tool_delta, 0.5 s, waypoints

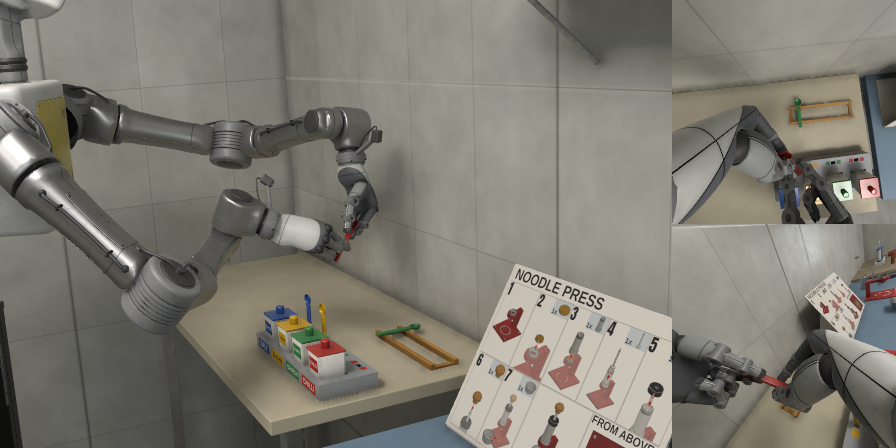R -12 409 1678, 60 53 59, 70 0 -71, 1, tips 16 37 134, 18 60 136, 7 49 67, -11 47 60. L 9 382 1707, -37 63 -69, -48 -76 -44, 0, tips 17 -42 134, 17 -59 136, 7 -47 77, -11 -44 68. Base. Camera 612, -1 21 98, 100 6 0

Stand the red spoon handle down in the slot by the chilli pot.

R491501491500500500503t500498500i500503500m500499500r500499500 L504500497502500501501t501489496i502512495m500500494r500499494 B500500500
